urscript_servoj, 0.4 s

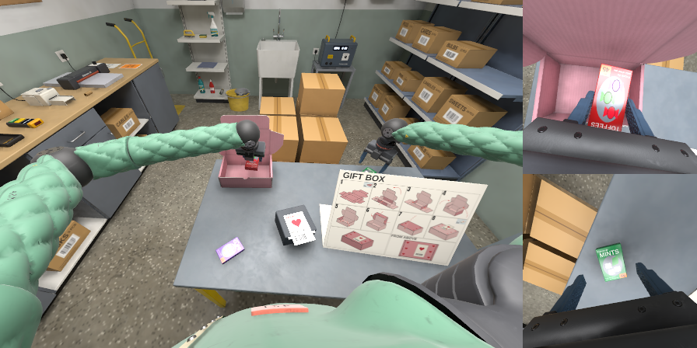R joints 85 86 -106 102 -95 69 -97, 613 -684 58, 0 0 -100, -91 -41 0, 90. L joints 76 22 -89 110 53 -81 68, 716 -124 140, 39 -15 -91, -36 -93 0, 54. Torso joints 717. Base. Head -13 47. Camera 140 -25 675, 66 -15 -74, -23 -97 0
servoj([1.4861, 1.4944, -1.8475, 1.7728, -1.6607, 1.2118, -1.6982]) # right
rq_move(47) # right
servoj([1.3213, 0.3830, -1.5512, 1.9176, 0.9186, -1.4055, 1.1911]) # left
rq_move(129) # left
set_torso([0.717])
set_base([0.000, 0.000, 0.0000])
set_head([-0.2335, 0.8211])

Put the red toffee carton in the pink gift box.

servoj([1.4867, 1.4953, -1.8471, 1.7749, -1.6616, 1.2126, -1.6968]) # right
servoj([1.2923, 0.3516, -1.5744, 1.8618, 0.8588, -1.4249, 1.3122]) # left
rq_move(135) # left
set_base([0.000, 0.000, -0.0003])
